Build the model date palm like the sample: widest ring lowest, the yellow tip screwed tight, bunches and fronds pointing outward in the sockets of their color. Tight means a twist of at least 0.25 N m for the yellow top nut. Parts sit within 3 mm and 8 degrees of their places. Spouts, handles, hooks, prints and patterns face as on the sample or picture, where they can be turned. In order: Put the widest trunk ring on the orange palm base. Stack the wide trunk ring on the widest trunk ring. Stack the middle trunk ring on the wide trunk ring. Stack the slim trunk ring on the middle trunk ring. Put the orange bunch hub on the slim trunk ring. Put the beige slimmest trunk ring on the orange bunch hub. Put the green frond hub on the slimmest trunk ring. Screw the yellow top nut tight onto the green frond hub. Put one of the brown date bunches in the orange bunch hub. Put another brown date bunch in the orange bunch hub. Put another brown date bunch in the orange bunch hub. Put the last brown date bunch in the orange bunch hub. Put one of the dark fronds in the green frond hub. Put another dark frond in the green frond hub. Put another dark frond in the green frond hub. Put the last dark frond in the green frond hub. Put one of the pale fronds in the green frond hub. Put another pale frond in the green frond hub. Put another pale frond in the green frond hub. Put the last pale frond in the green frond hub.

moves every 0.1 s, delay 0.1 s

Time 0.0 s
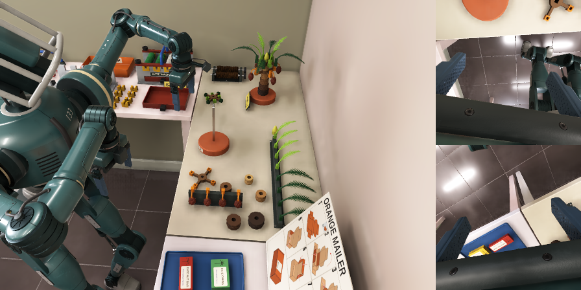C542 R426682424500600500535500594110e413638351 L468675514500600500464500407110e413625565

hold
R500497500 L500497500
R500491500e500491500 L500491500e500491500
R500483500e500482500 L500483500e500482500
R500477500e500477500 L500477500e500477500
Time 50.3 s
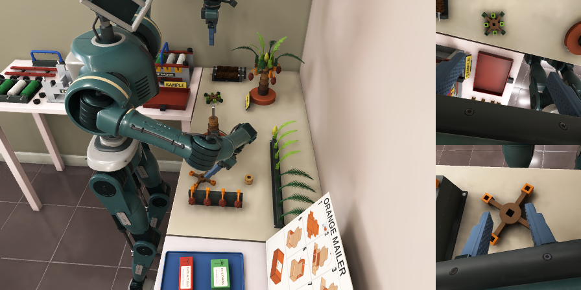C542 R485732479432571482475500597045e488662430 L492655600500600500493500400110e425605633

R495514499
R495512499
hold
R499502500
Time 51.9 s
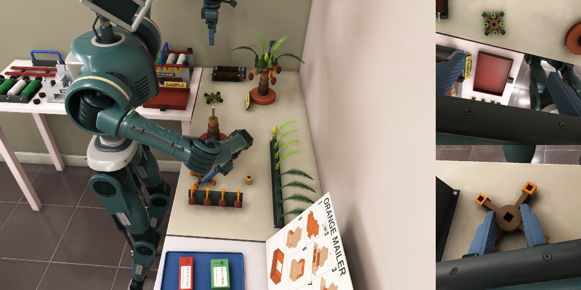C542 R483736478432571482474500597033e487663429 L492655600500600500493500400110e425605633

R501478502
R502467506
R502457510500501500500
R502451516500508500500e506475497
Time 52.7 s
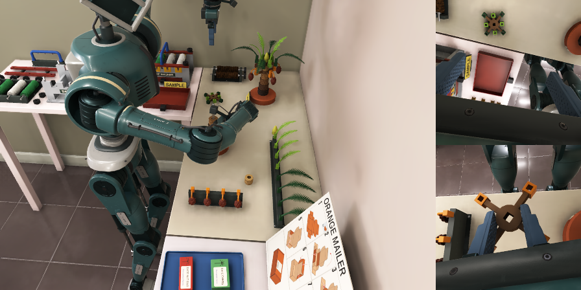C542 R484704488430571496495500600033e490648425 L492655600500600500493500400110e425605633

R502482512500512500500
R503479515500514500500
R504472521500519500500
R507465530500525500500e499482493
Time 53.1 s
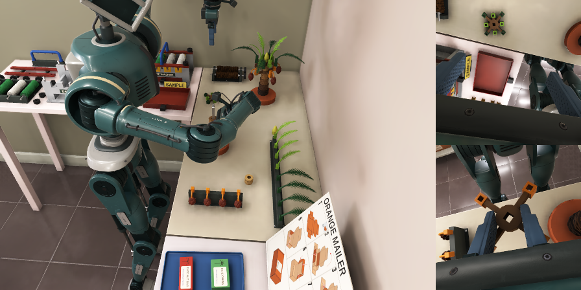C542 R486695495430571512517501599033e489645422 L492655600500600500493500400110e425605633

R508462537501529500500
R509468539501528500500
R509478537500523500500
R507488529500516500500
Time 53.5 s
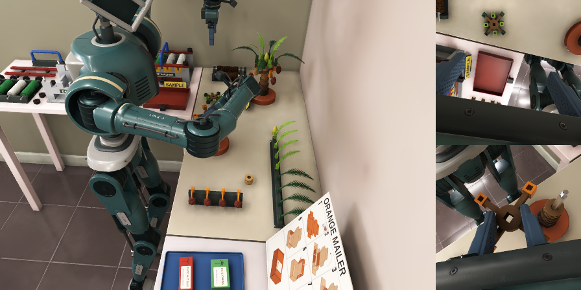C542 R489680510440571538554500584033e489638422 L492655600500600500493500400110e425605633

R505495522500510500500
R506499523501509500500
R507502527501511500500
R506506524500510500500
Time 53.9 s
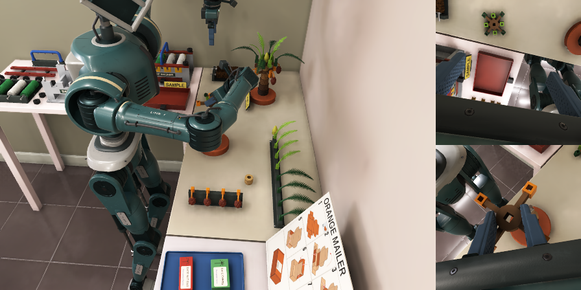C542 R492678521448570548567500574033e491638426 L492655600500600500493500400110e425605633

R504509517500506500500
R502507508500503500500
hold
hold
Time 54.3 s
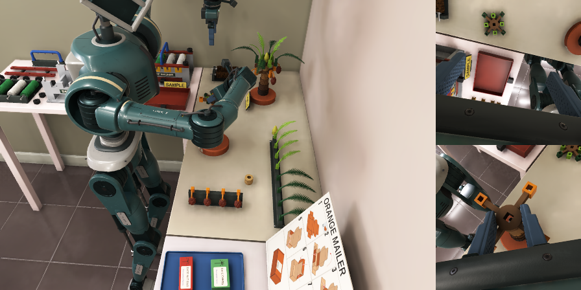C542 R493681528452570552574501568033e492639429 L492655600500600500493500400110e425605633

R500500500500500499500
hold
hold
R499504500
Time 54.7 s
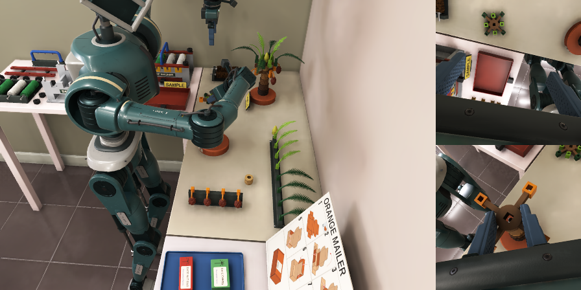C542 R493681527452571552574500568033e492639429 L492655600500600500493500400110e425605633

R498508501e500500500
R498511501
R499512500
R500513500
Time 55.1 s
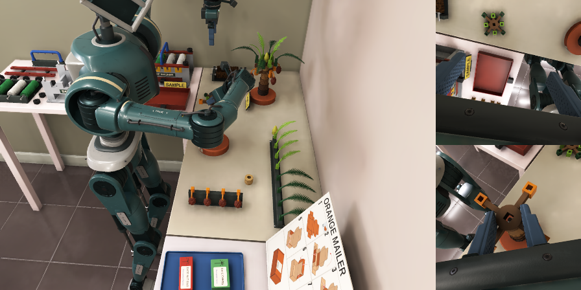C542 R492685528452571552574500568033e492640429 L492655600500600500493500400110e425605633

R500514500
R500519500
R500524500
R500524500
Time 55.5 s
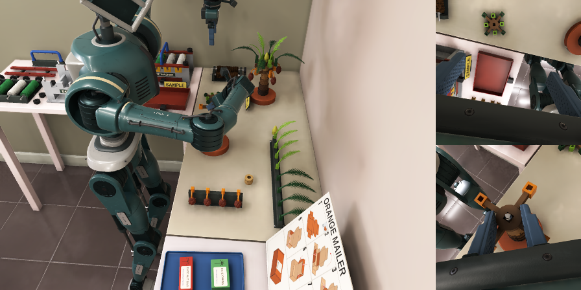C542 R492692528452571552574500568033e491644430 L492655600500600500493500400110e425605633

R500522500
R500517499
R500511499
R500505500
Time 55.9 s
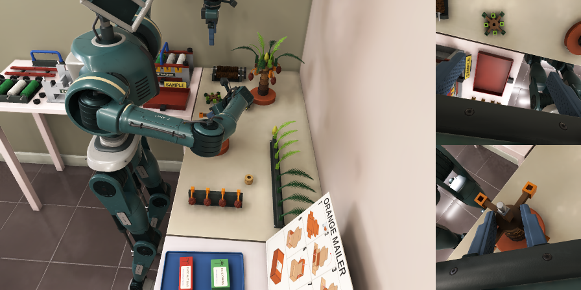C542 R492700528452571552574500568033e491649430 L492655600500600500493500400110e425605633

R500502500
hold
hold
R500501500500500500513
hold
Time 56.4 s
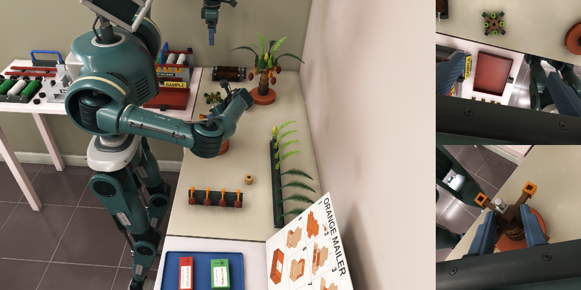C542 R492701528452571552574500568036e491649430 L492655600500600500493500400110e425605633

hold
hold
R502497498
R505492495
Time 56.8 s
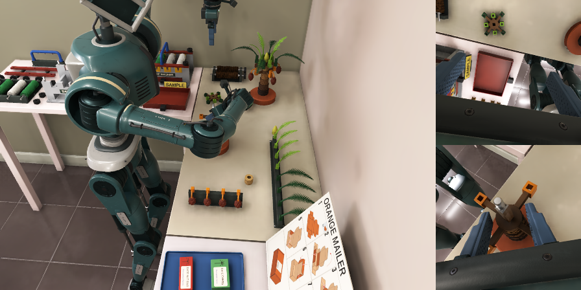C542 R493701528452571552574500568046e491649430 L492655600500600500493500400110e425605633

R507490492
R508490491
R511492486
R516496478
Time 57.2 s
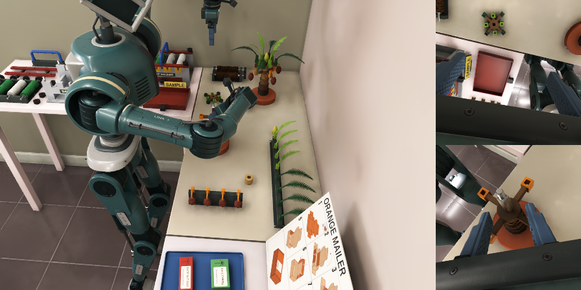C542 R496697523452571552574500568046e491647427 L492655600500600500493500400110e425605633

R522504468497499498505
R526514460493496494500e497492489
R526521458489494490500e500488495
R523524461487492487500
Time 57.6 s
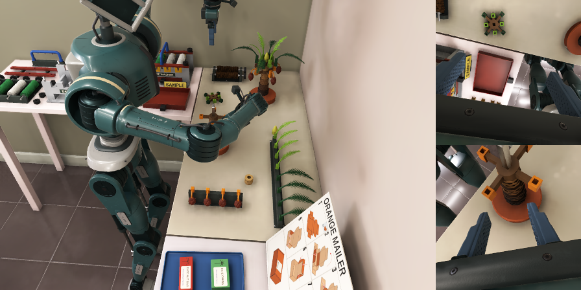C542 R507702507456579543570500571051e489644423 L492655600500600500493500400110e425605633

R518521469488493488500
R513515478491495490500
R511513483493495491500
R511514482492495491500
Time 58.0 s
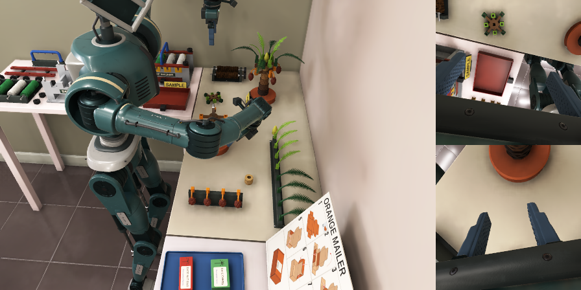C542 R513709497466590528564500577051e489641422 L492655600500600500493500400110e425605633

R515518476490493488500
R520525468488491483500
R524529464487491481500
R524530464489492483500
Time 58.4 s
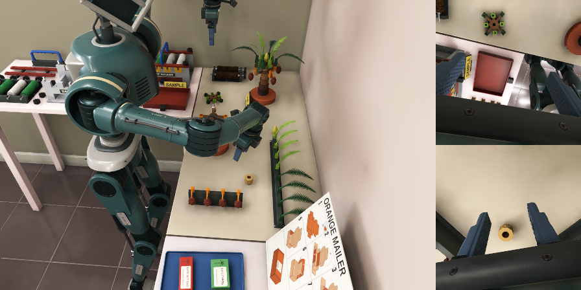C542 R521720484486599509554500584051e489640421 L492655600500600500493500400110e425605633

R519527471492493487500
R511521482495496491500
R505513491497498495500
R502506497
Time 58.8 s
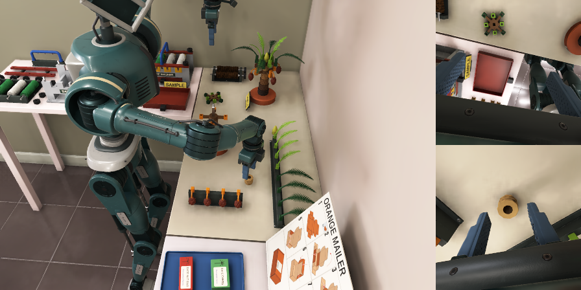C542 R527729475500600500548500588051e488641419 L492655600500600500493500400110e425605633

hold
hold
hold
R500505500
R500510500
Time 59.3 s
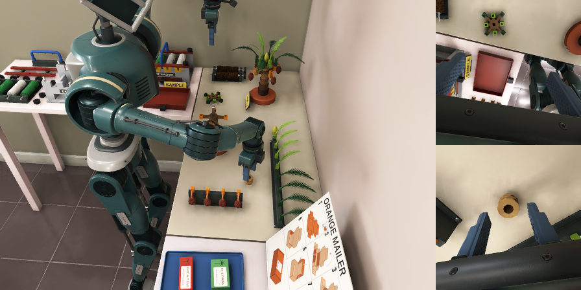C542 R527730475500600500548500588051e489642420 L492655600500600500493500400110e425605633

R500515500
R500516500
R500515500e501506505
R500512501
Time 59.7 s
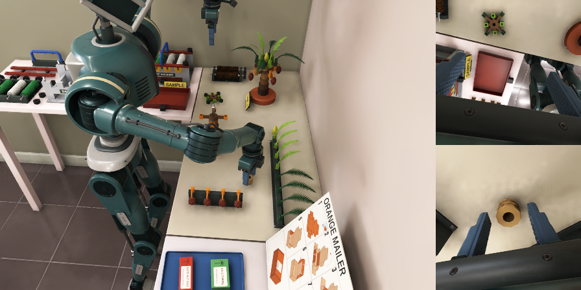C542 R527736475500600500548500588051e489645422 L492655600500600500493500400110e425605633

R500507501
hold
hold
R500500499500500500476
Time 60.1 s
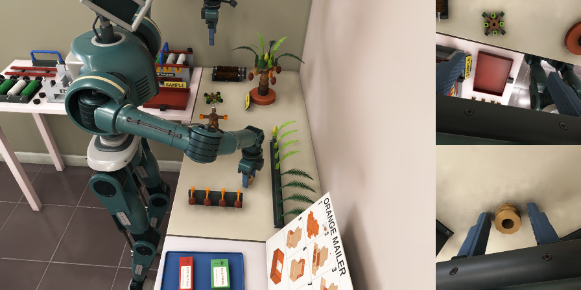C542 R527738475500600500548500588051e489646422 L492655600500600500493500400110e425605633

hold
R500500500
hold
hold
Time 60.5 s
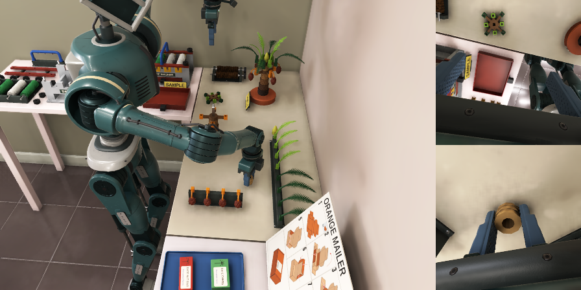C542 R527738475500600500548500588030e489646422 L492655600500600500493500400110e425605633

R500500500500500500494
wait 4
R500494500
R500488501
R499484502
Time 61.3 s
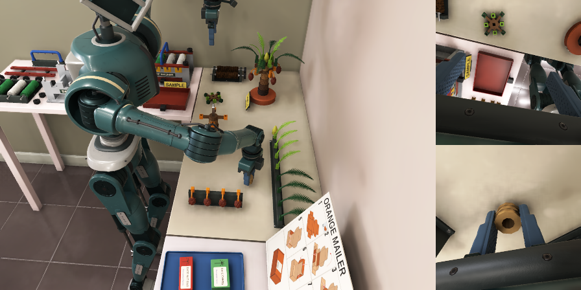C542 R527736475500600500548500588029e489645422 L492655600500600500493500400110e425605633

R497481505
R493471511
R489462517
R487457521500502500500
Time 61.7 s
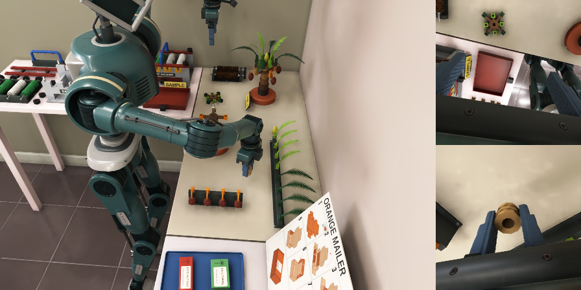C542 R524724480500600500548500588029e489638421 L492655600500600500493500400110e425605633

R486458522
R488466519500502501500
R491475514500502501500e501483507
R493482510500502500500
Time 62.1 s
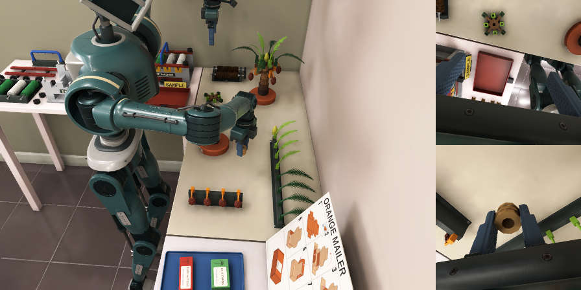C542 R519709487500600500551501586029e489629423 L492655600500600500493500400110e425605633

R494483510500502500500
R490477515500502500500
R487469521501503500500
R483464527500504500500
